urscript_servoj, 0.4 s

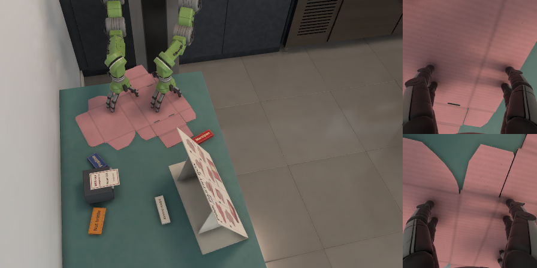R joints -2 -9 56 59 131 133 5, 506 -180 15, 1 0 -100, -62 78 0, 126, tips 19 -74 146, 18 75 146, -18 75 146, -18 -75 146. L joints -20 17 15 79 124 143 92, 521 35 15, 1 0 -100, -62 79 0, 126, tips 18 74 147, 18 -74 147, -18 -74 147, -18 73 147. Torso joints 670. Base. Camera 1785 15 1428, -59 10 -80, 11 99 4
servoj([-0.0418, -0.1584, 0.9709, 1.0270, 2.2887, 2.3188, 0.0907]) # right
rq_move(0) # right
set_thumb([0.019, -0.074, 0.146]) # right
set_index([0.018, 0.075, 0.146]) # right
set_middle([-0.018, 0.075, 0.146]) # right
set_ring([-0.018, -0.075, 0.146]) # right
servoj([-0.3571, 0.2979, 0.2647, 1.3721, 2.1560, 2.4913, 1.6116]) # left
rq_move(0) # left
set_thumb([0.018, 0.074, 0.147]) # left
set_index([0.018, -0.074, 0.147]) # left
set_middle([-0.018, -0.074, 0.147]) # left
set_ring([-0.018, 0.073, 0.147]) # left
set_torso([0.670])
set_base([0.000, 0.000, 0.0000])

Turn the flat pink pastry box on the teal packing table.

servoj([-0.0635, -0.0832, 0.9471, 0.9452, 2.3235, 2.2697, -0.1003]) # right
rq_move(16) # right
set_thumb([0.018, -0.074, 0.147]) # right
set_index([0.018, 0.071, 0.148]) # right
set_middle([-0.018, 0.072, 0.147]) # right
set_ring([-0.018, -0.073, 0.147]) # right
servoj([-0.3646, 0.1718, 0.2947, 1.5075, 2.0869, 2.5864, 1.8001]) # left
set_thumb([0.019, 0.073, 0.147]) # left
set_index([0.018, -0.072, 0.147]) # left
set_ring([-0.018, 0.074, 0.147]) # left
